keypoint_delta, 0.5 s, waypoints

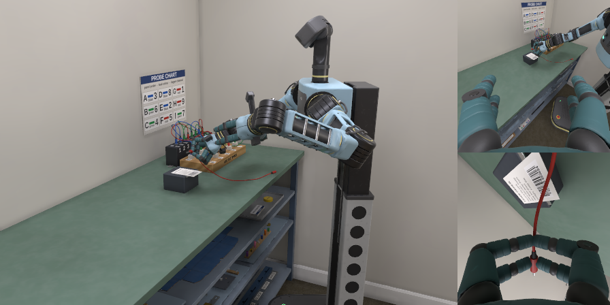R -154 518 1699, -84 54 1, 34 53 -78, 0, tips 19 -6 108, 19 5 107, -19 10 107, -19 -10 108. L 33 293 1182, -30 40 86, 94 0 33, 112, tips 19 66 131, 19 -66 131, -19 -66 131, -19 66 131. Base. Camera 685, 0 28 96, 100 0 0

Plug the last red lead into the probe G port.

R484482619491393590473405599t500509493i500486488m500485488r500515488 L500500500500500500500500500t500500500 B500500500
